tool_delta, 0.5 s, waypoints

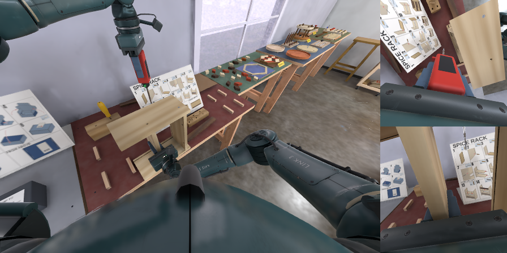R -169 478 323, -64 0 77, 77 0 64, 16. L -181 219 468, 0 100 0, 6 0 -100, 42. Base. Head 0 49. Camera 1403, 0 75 66, 100 0 0

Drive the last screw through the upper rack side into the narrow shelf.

R500500499500500500484 L500501449500499501490 B501500500 E500500
